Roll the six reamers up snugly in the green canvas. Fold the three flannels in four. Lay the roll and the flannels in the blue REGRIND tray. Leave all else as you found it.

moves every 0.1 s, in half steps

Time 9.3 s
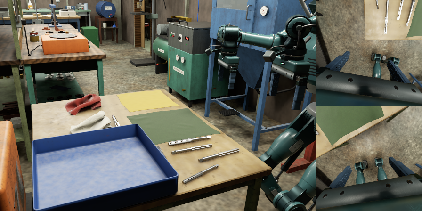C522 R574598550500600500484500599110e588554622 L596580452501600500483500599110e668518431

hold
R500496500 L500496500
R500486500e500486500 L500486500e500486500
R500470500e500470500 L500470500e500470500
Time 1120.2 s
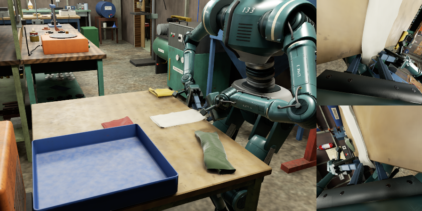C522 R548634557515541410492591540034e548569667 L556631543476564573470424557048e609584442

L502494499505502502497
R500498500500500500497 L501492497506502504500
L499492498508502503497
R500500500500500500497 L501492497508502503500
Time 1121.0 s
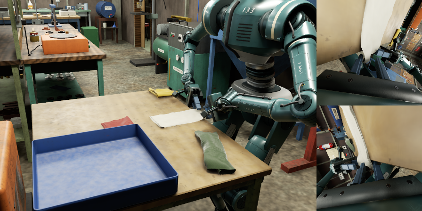C522 R548633557515541410493591540022e548568667 L556629542475556579473417550036e609580438

L502498499500502500497
R500498500500500500497 L501498497
L501500497500500500497
R500498500500500500497
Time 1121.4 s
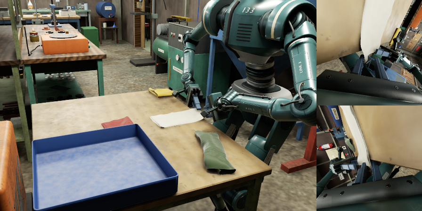C522 R548633557515541410493591541016e548568667 L556628542476555580474417550030e609579437

L501500497500500500497
R500500500500500500497
R500500500 L501498497500500500497
R500500500500500500497
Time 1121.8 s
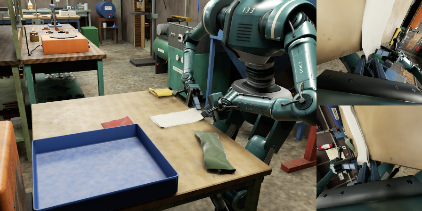C522 R548633557515541410493591541010e548568667 L557628541476555580474417550024e609579437

R500498500 L499500498500500500497
R500498500500500500497 L499500498
L501500497500500500497
hold
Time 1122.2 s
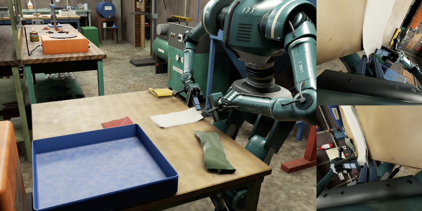C522 R548632557515541410493591540003e547568667 L556628541476555580474417550018e609578437

L502500499500500500497
R500500500
R500500500500500500507 L502498499500500500497
hold
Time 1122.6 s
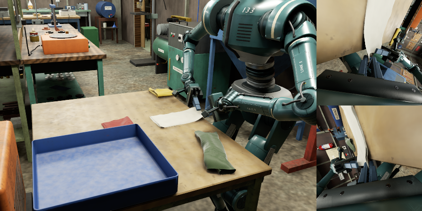C522 R548632557515541410493591540003e547568667 L557628541476555580474417550012e610578437

L499500498500500500497
hold
L500500500500500500497
L500500500
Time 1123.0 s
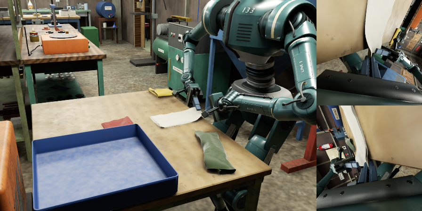C522 R548632557515541410493591540003e547568667 L557628540476555580474417550003e610578437

hold
hold
hold
R500500500500500500504 L500500500500500500497
hold
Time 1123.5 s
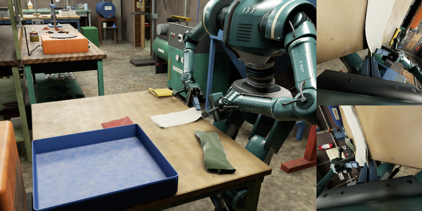C522 R548632557515541410493591540003e547568667 L557628540476555580474417550003e610578437

hold
L500500500500500500504
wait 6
Re517506503
Re530512503
R500500500e537514502
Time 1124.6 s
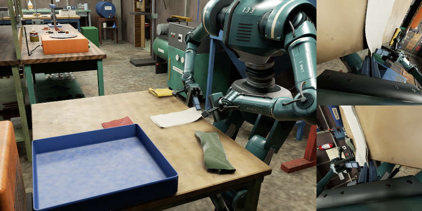C522 R548632557515541410493591540003e551569668 L557628540476555580474417550003e609578437

Re538516501
Re542518499
Re546518497
Re549520495
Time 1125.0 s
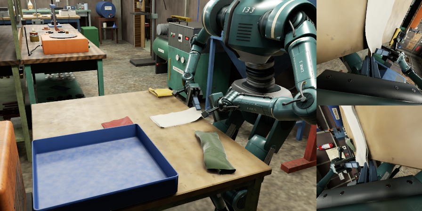C522 R548632557516541410493591540003e559572668 L557628540476555580474417550003e609578437

Re555522493
Re561526487
Re567528482
Re568530475
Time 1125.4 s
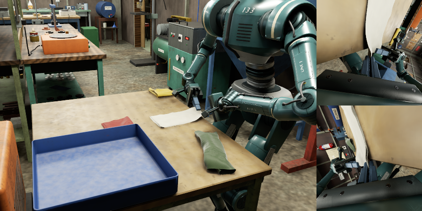C522 R548632557516541410493591540003e572578665 L557628540476555580474417550003e609578437

Re571530469
Re571530462
R499498498e547522470
R499496498503498501500e516508487 L500498500499498498500
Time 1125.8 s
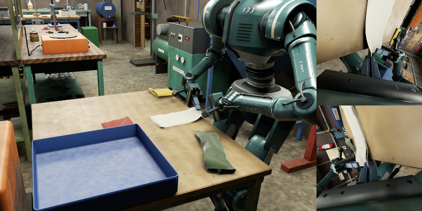C522 R548632557516541410493591541003e586583659 L557628540476555580474417550003e609578437

R497488499509496500500 L497492499496496497500
R496480497517494498500 L496486496493494495500
R495472494523494497500 L492482493491490491500
R492466493529496495500 L489480492489486487500
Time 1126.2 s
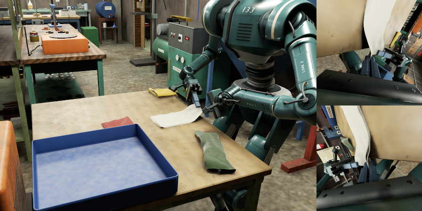C522 R547627556519553417492585552003e580582661 L556625539475561575467422552003e611579437

R487468493528500488500 L485480492492482484500
R485474492525508483500 L481482489496478479500
R482480491521514478500 L481484489499474476500
R481480489520518477500 L481486489501474475500
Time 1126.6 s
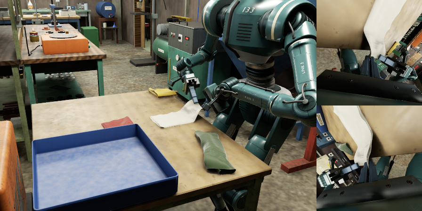C522 R543622554522564426506574567003e572585659 L552621537473567569446430547003e610581439

R479480490520518477500 L481486489501474475500
R479480490520518477500 L481486489503474474500
R479482490519518475500 L479486490503472474500
R481482489519520475500 L479486490503472474500
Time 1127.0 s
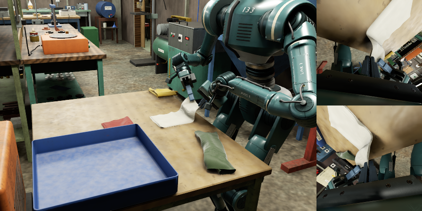C522 R540618552523570432525563573003e565590653 L548618535473571565428440535003e609582440

R481484489520520477500 L479486490504474476500
R481484489518520478500 L481488489504474476500
R479486490515522477500 L481490489504472476500
R479490490512524476500 L479490490506472477500e486500503
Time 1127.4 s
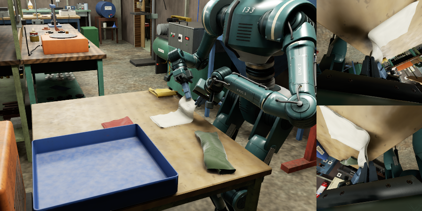C522 R535615550526574438549545574003e559594646 L544615533473574562412455515003e606583442

R480492492512526476500 L479492490508474476500
R479494490511526477500 L481494489509474478500
R479496490511526477500 L481496489509472478500
R480494492509528478500 L481496489509472478500
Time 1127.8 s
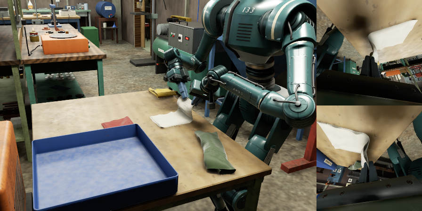C522 R531613548527574438570529566003e556597641 L539614531473574562405471494003e604584442

R480494492510528479500 L481494489509472478500
R480494492512526479500 L481494489511472477500
R479494490511526477500 L481494489511474477500
R479494490511528477500 L480494488509474478500
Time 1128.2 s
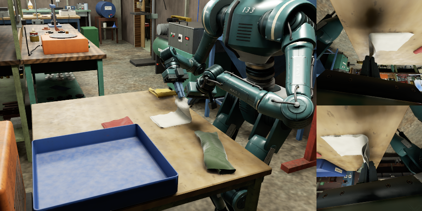C522 R527612545527574438585511551003e554599636 L535613529474574562404489473003e603585444

R480496492512528479500 L480496488509472478500
R479496490510528479500 L479496490509472478500
R477498489509528478500 L479498488508472476500
R474502488511526477500 L474502488508474476500
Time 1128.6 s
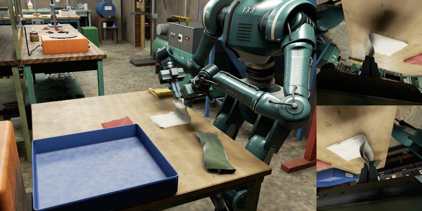C522 R522612543527574438594493532003e552601631 L531612526474574562412507454003e602586446

R470506488511526477500 L470504486509474478500
R469508487510526479500e490508467 L468508485509472478500
R466508486510528479500 L466510486509472478500
R466508486512528479500 L466510486509472478500e488512520
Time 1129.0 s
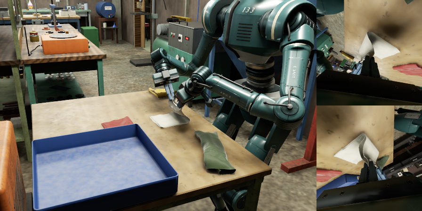C522 R515613540526574438596476512003e549602624 L524614523474574562425525438003e599588448

R466510486512526479500 L466510486509474478500e497538548
R466512486509526478500 L466512486509474478500e506562584
R466518486508526480500 L466518486509474478500e506560596
R465522484509524482500 L465524484508474480500e497546589
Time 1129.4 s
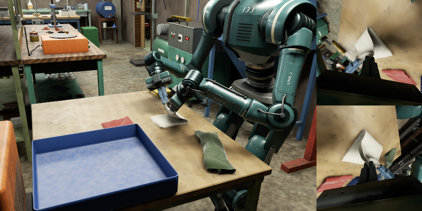C522 R509616538527574438592462494003e546603618 L517616521474574562441539429003e599598463

R466524486508520485500 L470528486505478484500e492530569
R472522489506516486500 L477526489504484487500e489518550
R481516494504512491500 L483516493504490489500e491508531
R489508496 L489508496502494495500e493504517
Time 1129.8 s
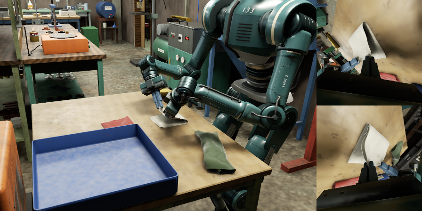C522 R503620535527574439586453481003e544603613 L512621518474574562454547425003e597602474

R496504497500502500500
hold
hold
hold
R498500501501500497500 L499502498e499502507
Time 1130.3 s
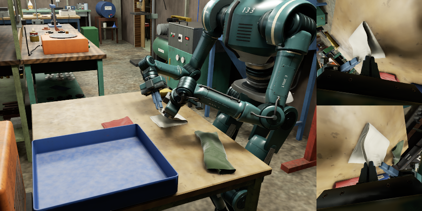C522 R502621535527574438586453480003e544603613 L511621518474574562455547424003e597603475

R498504501 L497504499501500497500e496502515
R493508499504502494500 L495510498502500495500e491502518
R490514498504502491500 L492514497503500492500e487500518
R487516497504500491500 L490518494504500489500
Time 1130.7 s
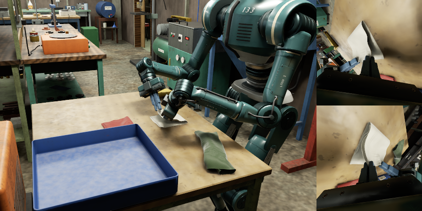C522 R501623534530574440583449479003e542602612 L510624517477574563458551425003e595603478

R487520497505500493500 L490518494502500490500
R487520497 L491520496
R488518499501502497500 L492518497501500497500
R493514499 L494514496
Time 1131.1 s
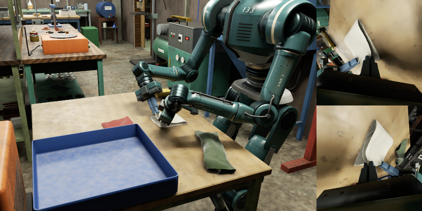C522 R499627534532574441581446477003e540602610 L508628516480574564460553426003e592602479

R496508500
L499502498
hold
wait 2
R500500500500500500514 L502500499500500500515
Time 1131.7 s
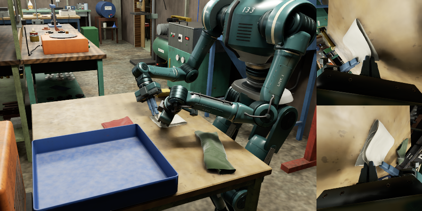C522 R498628534532574441581446477003e540602610 L507628516480574564460553426003e592602479

hold
hold
hold
hold
R500498500
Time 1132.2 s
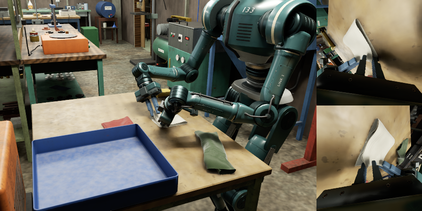C522 R498628534532574441581446477017e540602610 L508628516480574564460553426018e592602479

R500498500500498500500 L500498500
hold
L500498500
R500498500
L500498500
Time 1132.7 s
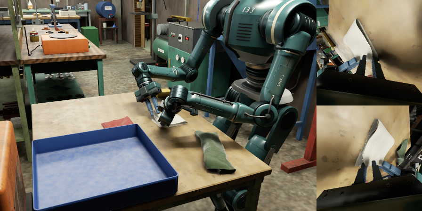C522 R498628534533574441581446478017e540602609 L508628516480574564460553426018e592602479

hold
R500498500
L500498500
R498496505 L501498497
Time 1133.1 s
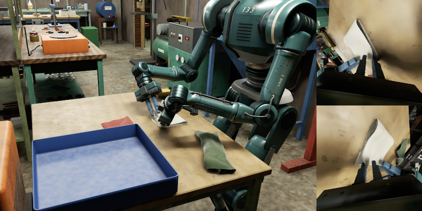C522 R498627534533574441581446478017e540602609 L508628516480574564460553426018e592602479

R494494514 L503498492
R490492521 L506496486
R489492523 L507496483
R490490525 L508494480
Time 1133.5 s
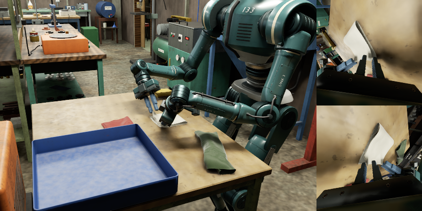C522 R496625538533574441582446478017e539601612 L509627513480574564460553426018e593602477

R490488525 L508492480
R490486525 L508488480
R489486523 L508486480
R489486523 L508488480
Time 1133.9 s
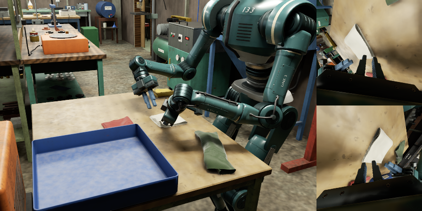C522 R494622543533574441582446478017e538600614 L511624509480574564460553426018e594602475

R489484523 L508488480
R492486520 L506488486
R495492512 L504492489
R496496506 L503496492
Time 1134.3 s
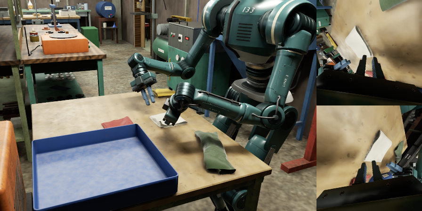C522 R493620547533574441582447478017e537599616 L512622506480574564460553426018e595601473

hold
L500500500
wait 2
R500500500501498502540 L500500500498502501540
R501498502500494504540 L502498499497506504540
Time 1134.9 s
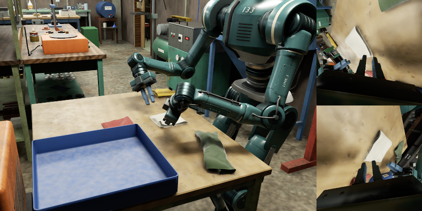C522 R492620547533574441582447478017e537599617 L512622506480574564459553426021e595601473

R503494505497486513540 L504494498492516511540
R504492509497476521540 L507490496487526518540
R504490512496466529540 L509486496481536525540
R504488513495460534540 L511486495479542530540
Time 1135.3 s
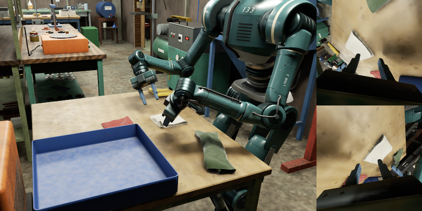C522 R493618549531578445591459494053e535598619 L513620505482578560441540430057e595600470

R505488515496458536540e485482537 L513484494478546531539
R505488515496458536534e480474546 L513484496476548532500
R504486516496456536500e484476539 L513484496476548532500
R505486515494456537500 L511484495478548531500
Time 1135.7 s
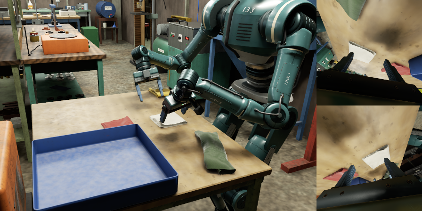C522 R494615552526584452596485525089e532593627 L516617504482584552413512452093e595597464

R508488512495456534500 L512484496479548529500
R511490513496456531500 L513486498479550529500
R514492511496456529500 L513490503479552526500
R518494509499454525500 L513492507482554522500
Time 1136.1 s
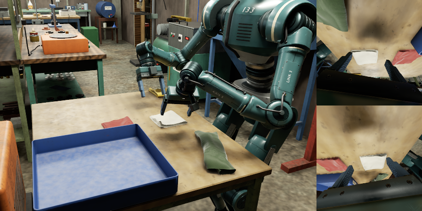C522 R496613555520588456583508555096e531591632 L519614504482588545402487487096e595594459

R519494506500452522500 L513492507483554520500
R519494506500452522500 L513492507482554518500
R521496507500452522500 L513492507482556518500
R521496507500452522500 L513494507483556520500
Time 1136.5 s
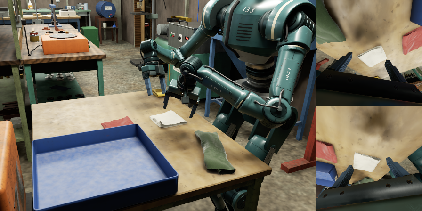C522 R500612556519591463560519578096e529588634 L521613505486591540406475524096e592591455

R521496505500454522500 L513494507483556520500
R521496505500454522500 L513494509483556520500
R520496508500452522500 L513492509482556518500
R521496505501454520500 L513494509482556518500
